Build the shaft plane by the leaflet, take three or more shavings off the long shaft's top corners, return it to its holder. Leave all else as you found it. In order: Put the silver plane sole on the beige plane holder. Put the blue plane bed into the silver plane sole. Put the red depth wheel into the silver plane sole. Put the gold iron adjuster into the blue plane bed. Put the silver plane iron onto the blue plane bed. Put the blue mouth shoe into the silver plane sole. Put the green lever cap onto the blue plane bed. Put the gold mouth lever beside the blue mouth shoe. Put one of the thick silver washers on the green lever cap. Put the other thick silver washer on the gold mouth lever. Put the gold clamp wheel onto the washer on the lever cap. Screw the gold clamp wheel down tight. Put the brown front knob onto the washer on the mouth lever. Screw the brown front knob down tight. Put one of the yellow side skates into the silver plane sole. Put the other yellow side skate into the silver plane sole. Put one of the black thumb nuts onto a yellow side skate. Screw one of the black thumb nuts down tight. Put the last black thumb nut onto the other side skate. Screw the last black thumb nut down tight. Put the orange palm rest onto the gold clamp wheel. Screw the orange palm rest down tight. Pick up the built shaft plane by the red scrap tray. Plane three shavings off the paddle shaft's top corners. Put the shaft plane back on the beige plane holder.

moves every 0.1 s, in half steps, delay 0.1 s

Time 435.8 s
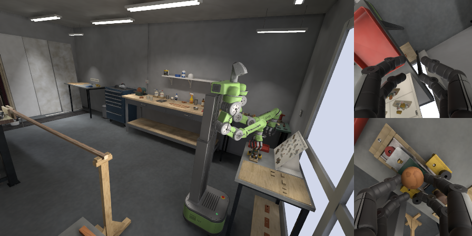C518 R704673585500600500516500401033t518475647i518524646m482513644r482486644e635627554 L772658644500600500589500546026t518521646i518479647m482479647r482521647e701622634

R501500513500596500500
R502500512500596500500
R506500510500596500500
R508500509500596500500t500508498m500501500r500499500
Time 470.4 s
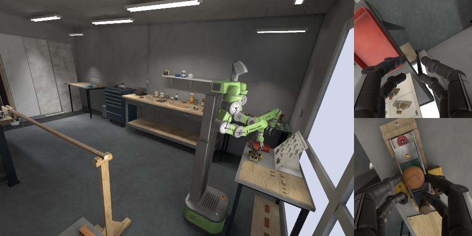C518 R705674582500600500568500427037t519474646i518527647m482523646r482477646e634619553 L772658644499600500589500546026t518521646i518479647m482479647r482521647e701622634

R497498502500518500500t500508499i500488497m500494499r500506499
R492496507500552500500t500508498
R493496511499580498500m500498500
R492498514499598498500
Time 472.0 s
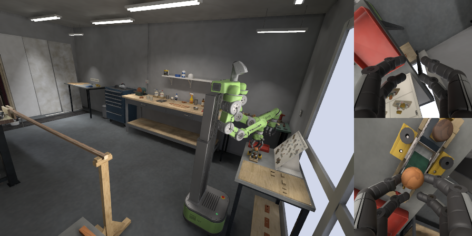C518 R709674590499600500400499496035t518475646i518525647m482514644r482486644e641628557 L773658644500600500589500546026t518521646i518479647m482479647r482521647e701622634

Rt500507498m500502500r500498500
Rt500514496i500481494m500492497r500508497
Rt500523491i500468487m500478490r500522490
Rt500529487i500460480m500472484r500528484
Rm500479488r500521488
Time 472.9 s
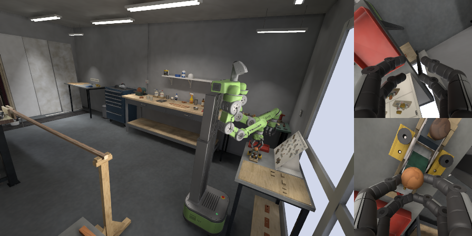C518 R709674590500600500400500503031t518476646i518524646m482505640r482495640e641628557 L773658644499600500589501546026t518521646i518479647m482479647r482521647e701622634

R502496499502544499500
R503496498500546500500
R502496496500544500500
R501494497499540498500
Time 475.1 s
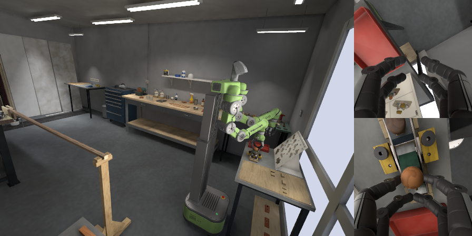C518 R712674589500600500428500570036t516474646i518525647m482507641r482493641e644631558 L772658644500600500589500546026t518521646i518479647m482479647r482521647e701622634

Rt500495500i500505500m500508502r500492502
R497498499t501488499i500512499m500521504r500479504
Rt502483500i500516500m500528505r500472505
Rt502482500i500518500m500530504r500470504
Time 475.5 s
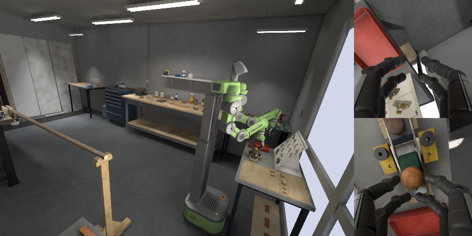C518 R712674589500600500429500570046t516468646i518530647m482515643r482485643e644631558 L773658644500600500589500546026t518521646i518479647m482479647r482521647e701622634

Rt501483500i500518500m500527502r500473502
Rt500483500i500518500m500524501r500476501
Rt500483500i500518500m500521500r500479500
Rt500482500i500519500m500520500r500480500
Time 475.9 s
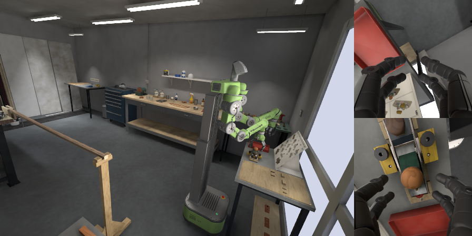C518 R712674589500600500429500570089t518446647i518551647m482548647r482451647e644631558 L772658644500600500589500546026t518521646i518479647m482479647r482521647e701622634

Rt500487500i500517499m500519499r500481499
hold
Rt500496500i500505500
Rt500498500
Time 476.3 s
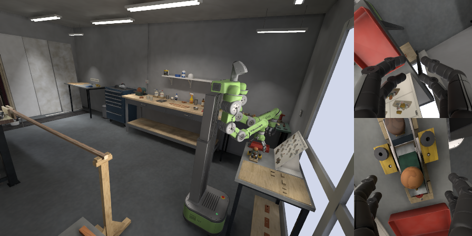C518 R712674589500600500429500570126t518428647i518573646m482572647r482427647e644631558 L773658644500600500589500546026t518521646i518479647m482479647r482521647e701622634

hold
hold
hold
hold
Le502494499
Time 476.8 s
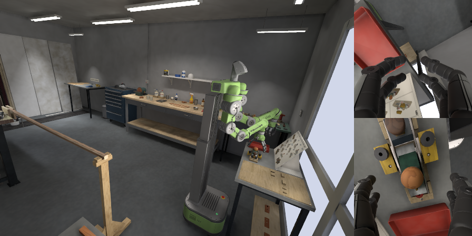C518 R712674589500600500429500570126t518426647i518574647m482574646r482426646e644631558 L772658644500600500589500546026t518521646i518479647m482479647r482521647e701622634

hold
hold
hold
hold
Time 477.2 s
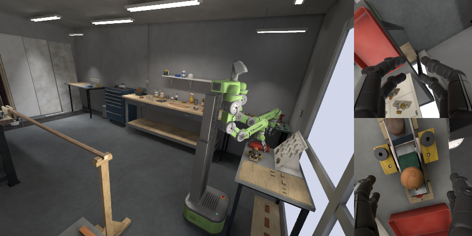C518 R712674589500600500429500570126t518426647i518574647m482574646r482426646e644630558 L773658644499600500589500546026t518521646i518479647m482479647r482521647e701621634

hold
R497498499
hold
hold
R497498499 L497496499
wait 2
L495498499
R494498497500496500500 L485504502500494500500
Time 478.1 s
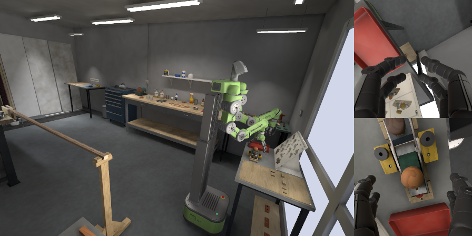C518 R712674589500600500429500570126t518426647i518574647m482574646r482426646e644630558 L772658644500600500589500546026t518521646i518479647m482479647r482521647e701621634

R492498493500492500500 L472510504500490500500
R491500492502492499500 L465514504500486500500
R491500492502492499500 L461514504500484500500
R492498491500492500500 L456518504500482500500
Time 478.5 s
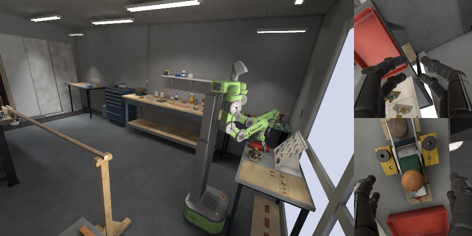C518 R711674588500600500425500567126t518426647i518574647m482574646r482426646e642631557 L767660645500600500585500553026t518521646i518479647m482479647r482521647e696624634

R492498491500492500500 L453520506500480500500
R492500493500492500500 L449522508500480500500
R493500492499492498500 L449522508500480500500
R492500491499492498500 L450522505500480500500
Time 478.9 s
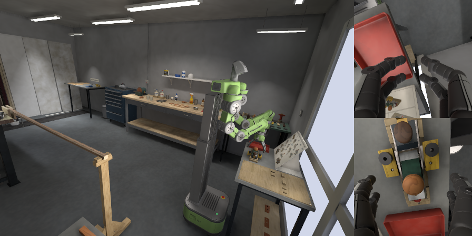C518 R710674586500600500421500562126t518426647i518574647m482574646r482426646e641631556 L757665647500600500576500565026t518521646i518479647m482479647r482521647e687629634

R491500492500492500500 L450522505500480500500
R491500492500492500500 L449524508501480502500
R492500491500492500500 L451522507501480502500
R492498491500490500500 L457518506500482500500
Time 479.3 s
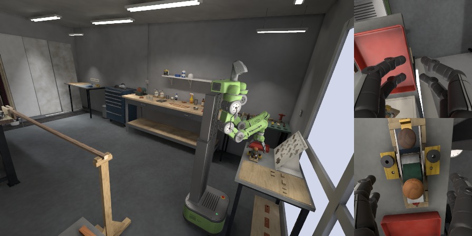C518 R708674584500600500418500557126t518426647i518574647m482574646r482426646e639631555 L746671648500600500565500576026t518521646i518479647m482479647r482521647e677634632

R493498492500492500500 L464516505500484500500
R492500493500492500500 L468514504500486500500
R492500493500492500500 L474510503500490500500
L485504502501494502500
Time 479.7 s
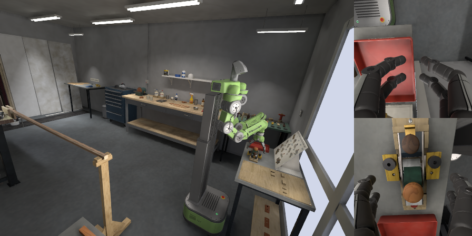C518 R707674582500600500414500551126t518426647i518574647m482574646r482426646e638631554 L739674649501600500556500583026t518521646i518479647m482479647r482521647e669638631

R496498498 Le484458496
L497500499500500500500
hold
hold
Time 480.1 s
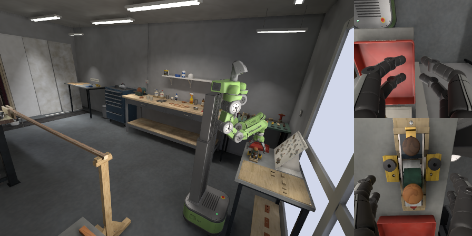C518 R707674582500600500413500550126t518426647i518574647m482574646r482426646e637631554 L738675650500600500554500584026t518521646i518479647m482479647r482521647e668638631

R497510499e501514502 L491514496500502500500
R497522499 L486532492
R498528501 L490534494e486514496
R498528501 L496528498e489500497
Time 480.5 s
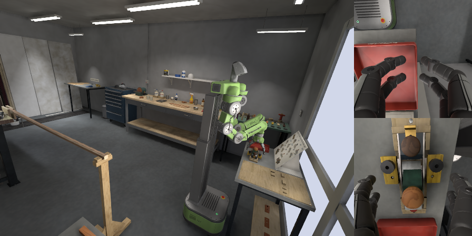C518 R707677582500600500414500550126t518426647i518574647m482574646r482426646e637634554 L737679649500600500555500584026t518521646i518479647m482479647r482521647e666641630

R497530499 L497530499e492500498
R497526499e497506499 L497528499e495508499
R497520499e497508499 L497526499e497506499
R497518499 L497522499
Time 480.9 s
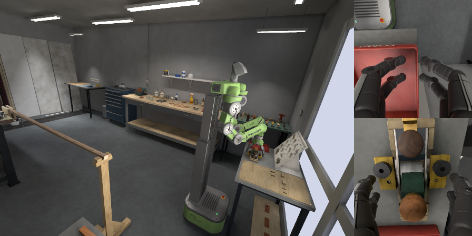C518 R707684582500600500414500550126t518426647i518574647m482574646r482426646e637636554 L737686649500600500555500584026t518521646i518479647m482479647r482521647e665642630

R497510499 L496512498
hold
L497500499
hold
Rt500503500i500497500m500496500r500503500 Lt500498500i500503500m500503500r500497500
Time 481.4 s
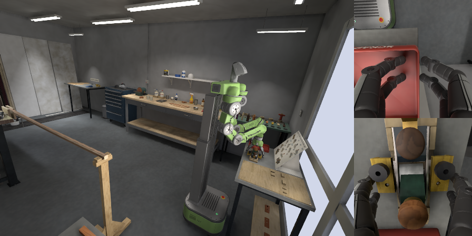C518 R707686582500600500414500550126t518426647i518574647m482574646r482426646e637637553 L737688649500600500555500584026t518521646i518479647m482479647r482521647e664643630

Rt500505500i500495500m500494500r500506500 Lt500496500i500505500m500505500r500495500
Rt500505500 Lt500496500i500505500m500505500r500495500
Rt500504500i500496500m500495500r500505500 Lt500496500i500505500m500505500r500499500
Rt500503500i500496500m500495500r500505500 Lt500496500i500505500m500505500
Rt500499500i500496500m500495500r500505500 Lt500496500i500505500m500505500
